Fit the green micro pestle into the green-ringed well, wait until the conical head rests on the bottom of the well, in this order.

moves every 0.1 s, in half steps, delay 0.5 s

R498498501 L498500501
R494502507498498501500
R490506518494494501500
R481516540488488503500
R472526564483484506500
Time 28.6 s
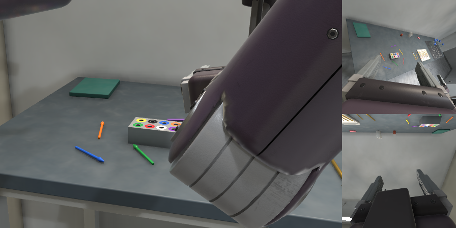C520 R520525356521507597404520520094e531458284 L426491415572553546568458440094e381396367

R463532581477480506500
R458536590472476506500
R456540591469474505500
R453542590469476505485
R454544587470476503500
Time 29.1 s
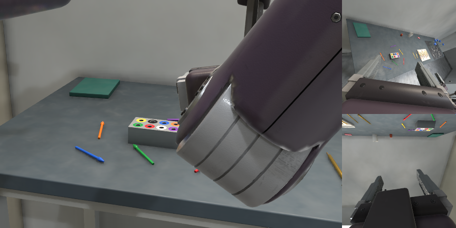C520 R517528362515513598403519512094e534458290 L426491415572553546569458441094e381396367

R455546584470476503475
R457548579470476501500
R459552574470476501485
R460558567469476499500
R465564558469478499495
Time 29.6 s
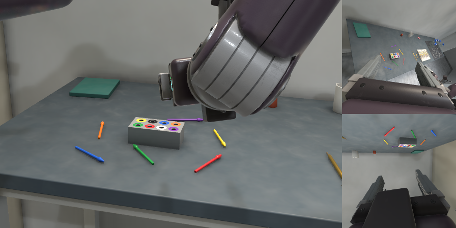C520 R506539385492538592402514486079e539454333 L427491415572553546569458441094e381396367

R473560546472480497500
R480550529479484497500
R487534515486488498500
R494518505491494500500
R496506502
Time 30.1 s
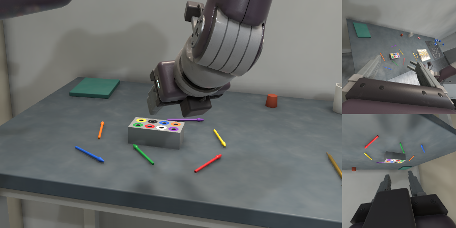C520 R496554405472561574408505461044e524450369 L426491415572553546569458441094e381396367

hold
R497500499499500498500
hold
R499498498
hold
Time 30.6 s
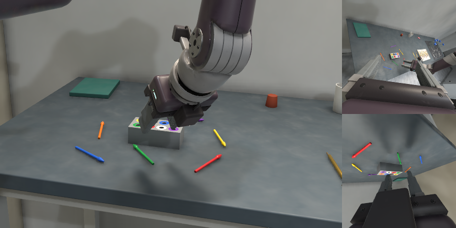C520 R492564411465572561413500451044e516454379 L426491415572553546569458441094e381396367

hold
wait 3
R498496496
hold
hold
R497500499500498500492
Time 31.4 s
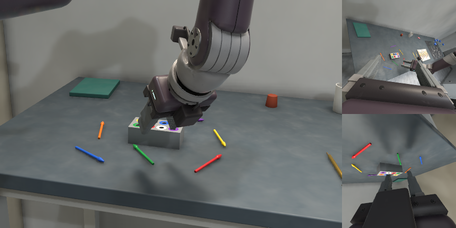C520 R492565411466572560413500451044e516454379 L426491415572553546569458441094e381396367

R496508502
R493518503500500500490
R488536508500498500500
R484552512500496500492
R484552512
R489544509502500499500
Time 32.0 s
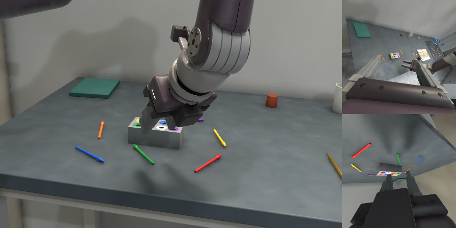C520 R492565411465572560413500450036e516454379 L426491415572553546569458441094e381396367

R492532506
R495522503
R497512499500500500500
R500506500
hold
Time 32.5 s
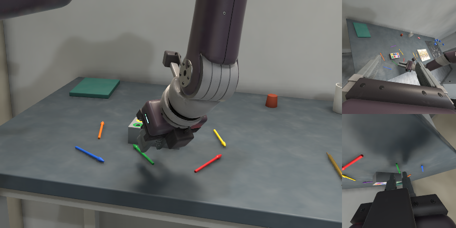C520 R489576414464572559414500448021e513464382 L426491415572553546569458441094e381396367

hold
R497498499500500500480
hold
R499498498
hold
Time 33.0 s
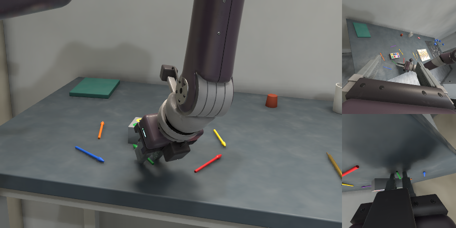C520 R488581415464572560415500448021e512470383 L426491415572553546569458441094e381396367

hold
hold
R499486498
R497468499
R496440502501498497500
R495420503501492493500
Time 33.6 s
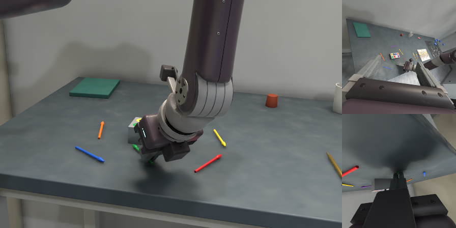C520 R488581415464572559415500448004e512470383 L426491415572553546569458441094e381396367

R492418506501484484500
R489428509500478476500
R490446511500474471500
R490460511500474471500
R490468511500474471500
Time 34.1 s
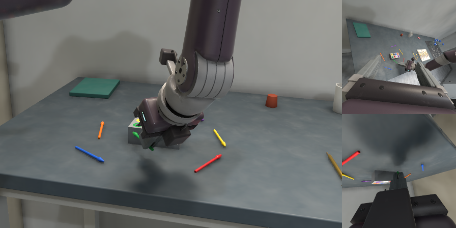C520 R488572415465572559415502448004e511464383 L427491415572553546568458441094e381396367

R490474511502474471500
R491478509502474471500
R492482510502476471500
R492484510500476471500
R492488510500474471500
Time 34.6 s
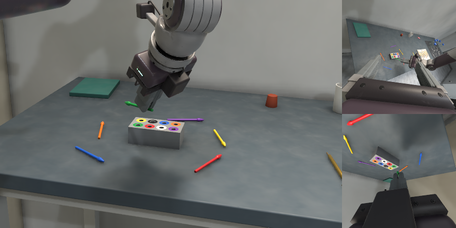C520 R486557418471579553430520431004e504443385 L426491415572553546568458441094e381396367

R492490510502474471500
R492490510502476471500
R492492510500476471500
R492494512500474471500
R494498511502474471500
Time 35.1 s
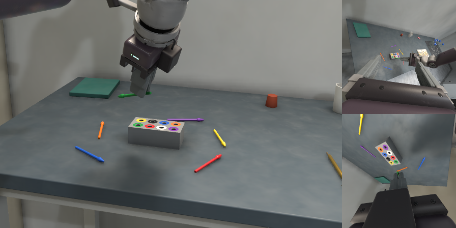C520 R484552421481586548456537418004e494434386 L426491415572553546569458441094e381396367

R494498511502476471500
R493498510502476471500
R493498510502474471500
R495500509501474469500
R496500511501476469500
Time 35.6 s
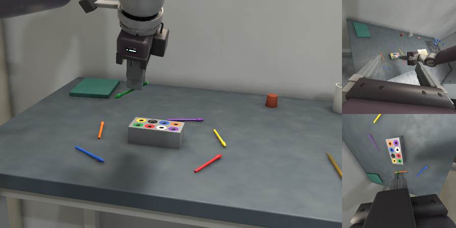C520 R482551424493589546489545411004e485431386 L426491415572553546569458441094e381396367

R496502511502476471500
R498502510502474471500
R497504508502474471500
R497504508502474471500
R499504507501476469500
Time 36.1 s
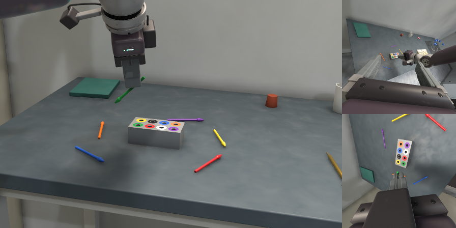C520 R481552427506588547522545413004e477432386 L426491415572553546569458441094e381396367

R499504507499476470500
R500504504500474471500
R500504504502474471500
R502504504502476471500
R502504504502476471500
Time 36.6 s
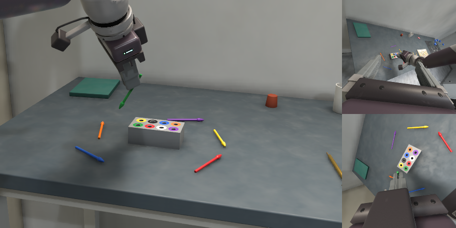C520 R480553430518584551553536423004e471435388 L426491415572553546569458441094e381396367

R501506502502474471500
R503504501503476472500
R502504499503480477500
R501502497501484482500
R501502497499490489500
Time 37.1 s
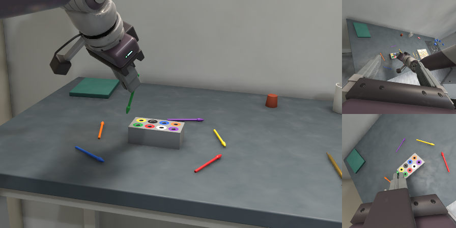C520 R480554432527577557577518439004e465440390 L426491415572553546569458441094e381396367

R501500497500496496500
hold
hold
hold
hold
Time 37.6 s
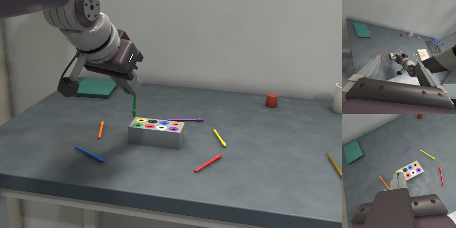C520 R481556433532570564589501455004e463446391 L426491415572553546568458441094e381396367

hold
R505504497
R510510498
R508516498
R504518498
R501518497
R499518498
R499518498
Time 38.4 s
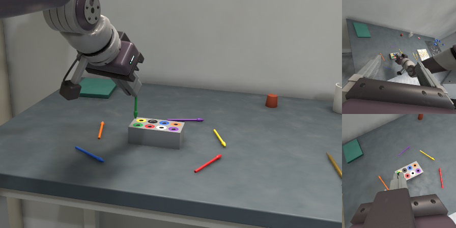C520 R481557433532570564590500456004e463447391 L426491415572553546568458441094e381396367

R499518498
R499518498
R501518497
R501514497
R499510498
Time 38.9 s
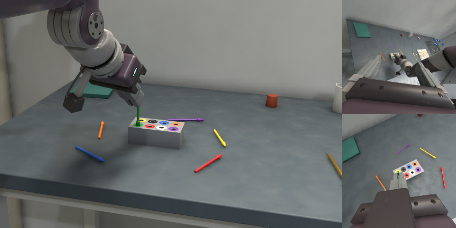C520 R482562433532570564589500455004e464452392 L426491415572553546568458441094e381396367

hold
hold
hold
R501500497499500498533
hold
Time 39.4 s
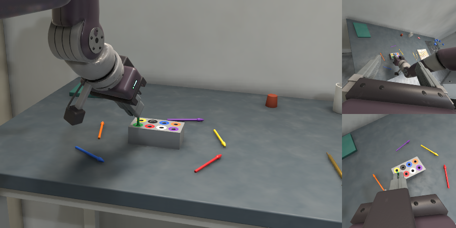C520 R482567433532570564590500455004e464457392 L426491415572553546568458441094e381396367

hold
hold
R497494493
R492490482
R484480465
R473466446
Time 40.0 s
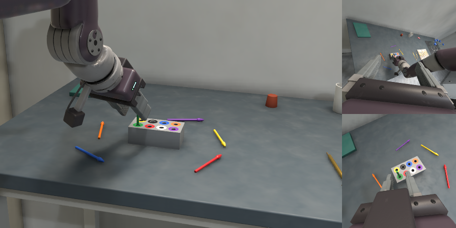C520 R482567433532570564590499456037e464458392 L426491415572553546568458441094e381396367

R467454434
R467446434
R473450446
R481462465
R491478480500500500500
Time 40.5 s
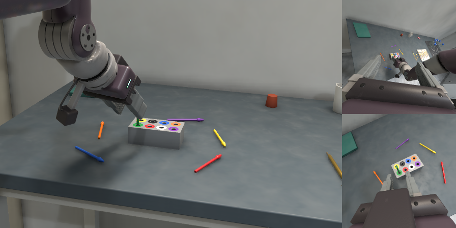C520 R480564427532570564590499455037e462455392 L426491415572553545568458441094e381396367

hold
R501498497
hold
hold
hold
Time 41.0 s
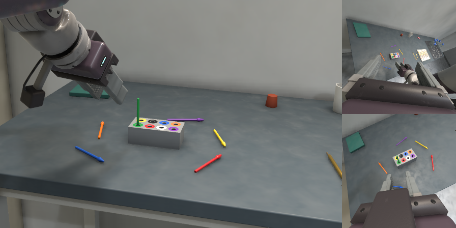C520 R473553414532570564590499456037e452444386 L426491415572552546568458441094e381396367

hold
R501498497
hold
hold
hold
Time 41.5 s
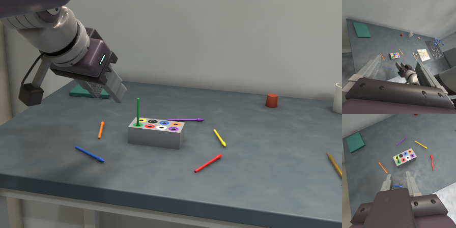C520 R473552414532570564590499456037e451443385 L426491415572553546568458441094e381396367

hold
hold
hold
hold
hold
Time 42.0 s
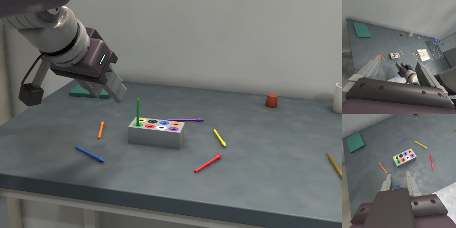C520 R473552414532570564590499456037e451443385 L426491415572553546568458441094e381396367

hold
hold
hold
hold
hold
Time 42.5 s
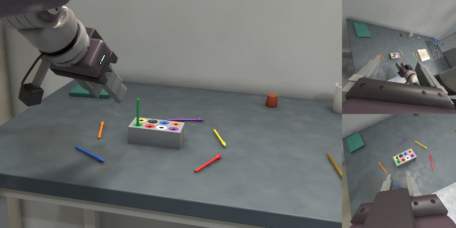C520 R473552414532570564590499456037e451443385 L426491415572553546568458441094e381396367

hold
hold
hold
hold
hold
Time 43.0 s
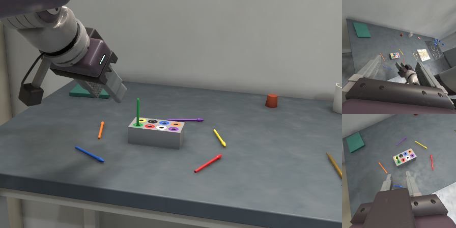C520 R473552414532570564590499456037e451443385 L426491415572553546568458441094e381396367

hold
hold
hold
hold
hold
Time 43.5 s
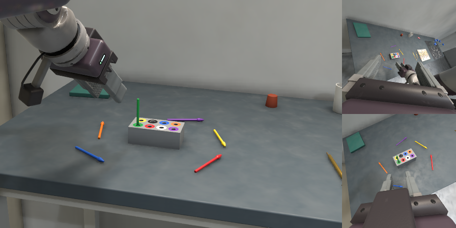C520 R473552414532570564590499456037e451443385 L426491415572553546568458441094e381396367

hold
hold
hold
hold
hold
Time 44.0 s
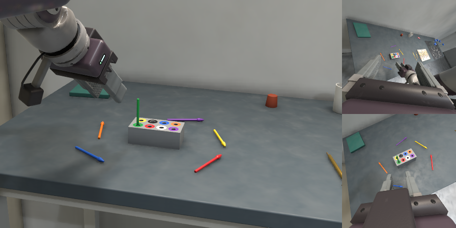C520 R473552414532570564590499456037e451443385 L426491415572553546568458441094e381396367

done
